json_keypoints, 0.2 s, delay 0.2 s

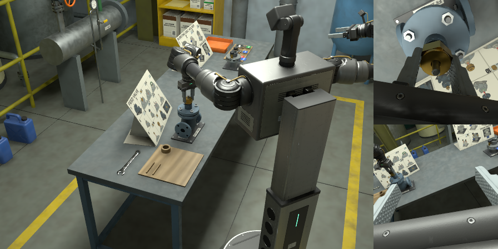R 334 -521 1393, 82 49 -29, 50 -87 -4, 110. L 635 162 1019, 0 0 -100, -11 99 0, 40. Base. Camera -1101 979 2118, 76 -35 -55, -42 -91 0
{"right": {"points": [234.8, -579.5, 1428.1, 301.1, -464.5, 1396.2, 366.0, -577.0, 1390.6]}, "left": {"points": [635.7, 161.3, 1138.7, 632.0, 191.5, 1018.8, 638.8, 132.1, 1018.6]}, "base": [0.0, 0.0, 0.000]}

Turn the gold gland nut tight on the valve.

{"right": {"points": [234.8, -579.6, 1428.1, 301.1, -464.6, 1396.2, 366.0, -577.1, 1390.6]}, "left": {"points": [635.3, 161.0, 1137.6, 643.0, 168.8, 1017.7, 628.0, 154.2, 1017.6]}, "base": [0.0, 0.1, 0.000]}
